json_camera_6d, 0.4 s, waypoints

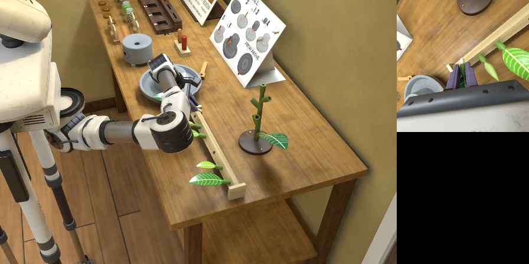R -14 -93 1552, 47 53 71, -10 83 -56, 13. Base. Camera 1088, 1 -74 -68
{"arm": {"position": [-0.014, -0.093, 1.552], "rotation": [0.878, -0.192, -0.439, -0.097, 0.826, -0.556], "gripper": 0.013}, "base": [0.000, 0.000, 0.000]}

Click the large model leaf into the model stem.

{"arm": {"position": [0.045, -0.120, 1.523], "rotation": [0.713, 0.095, -0.695, -0.521, 0.736, -0.433], "gripper": 0.000}, "base": [0.000, 0.000, 0.000]}
